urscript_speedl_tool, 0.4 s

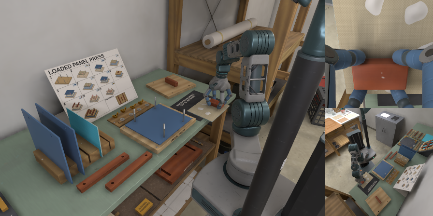R 316 640 1068, 0 100 0, -10 0 99, 62, tips 0 -40 156, 41 0 157, 0 40 157, -40 0 157. Base. Camera 666, 1 54 84, 100 -2 0

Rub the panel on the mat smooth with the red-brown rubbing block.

speedl(in_tool([-0.041, 0.045, -0.027, 0.00, 0.00, 0.00]), a=5)
rq_move(180)
set_thumb([0.000, 0.000, 0.000])
set_index([0.000, 0.000, 0.000])
set_middle([0.000, 0.000, 0.000])
set_ring([0.000, 0.000, 0.000])
set_base([0.000, 0.000, 0.000])
